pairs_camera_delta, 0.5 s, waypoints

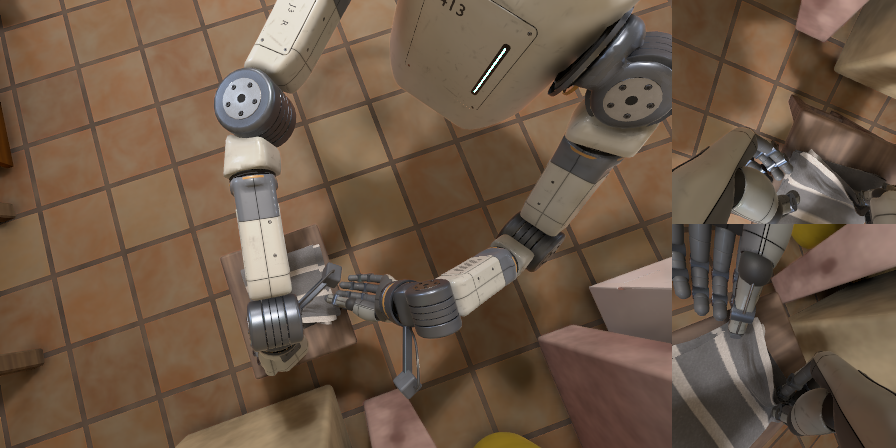R -115 178 621, -53 -6 85, 47 81 36, 0, tips 15 42 125, 22 53 126, 2 47 126, -13 47 121, -28 49 110. L 3 135 624, -86 -5 51, -48 -24 -84, 20, tips 15 -29 124, 21 -65 126, 4 -64 125, -13 -65 122, -27 -67 109. Camera 977, -1 -16 -99

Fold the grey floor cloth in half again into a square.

R: position x=+0 y=+0 z=+0 thumb thumb_x=+4 thumb_y=+32 thumb_z=-16 index index_x=-3 index_y=-21 index_z=-9 middle middle_x=+2 middle_y=-9 middle_z=-5 ring ring_x=+0 ring_y=+0 ring_z=+0 little little_x=+0 little_y=+0 little_z=+0 | L: position x=+55 y=-3 z=-8 rotation rx=+0.0 ry=+0.0 rz=+0.1 grip=+1 thumb thumb_x=+0 thumb_y=+1 thumb_z=+0 index index_x=+0 index_y=+0 index_z=+0 middle middle_x=+0 middle_y=+0 middle_z=+0 ring ring_x=+0 ring_y=+0 ring_z=+0 little little_x=-1 little_y=-1 little_z=+1
